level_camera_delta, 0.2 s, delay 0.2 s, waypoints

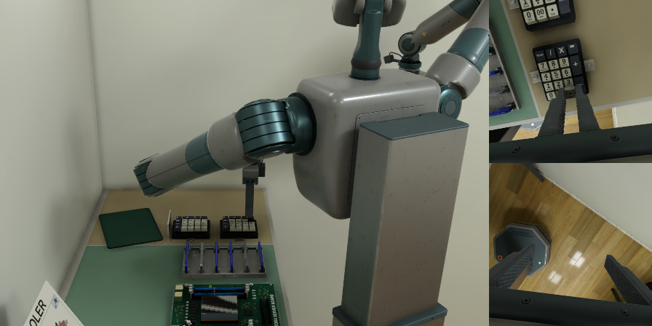R 519 567 1742, 0 100 0, 89 0 46, 128. L 32 820 1606, 0 100 0, 1 0 100, 18. Base. Camera 889, 1 38 93, 100 -2 0

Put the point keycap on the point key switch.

R499500499500500500500 L508508499500495500497 B500500500
